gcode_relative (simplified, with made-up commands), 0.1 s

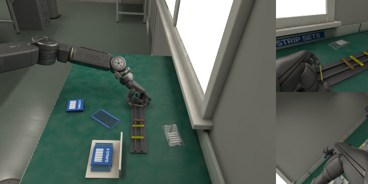R 486 -30 322, -15 98 -10, 98 16 8, 81, tips 13 -10 103, 18 89 104, 3 90 105, -11 90 102, -24 88 86. L 192 738 15, 47 -33 -82, -58 -81 0, 32, tips 12 -9 91, 13 -70 92, 5 -36 62, -9 -35 55, -18 -33 50. Base. Camera 740 303 630, -63 49 -61, 58 81 5

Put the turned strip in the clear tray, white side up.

T2 G91 G1 X-1.6 Y-4.8 Z-0.2 A1.2 B1.6 C-0.1 S31.9
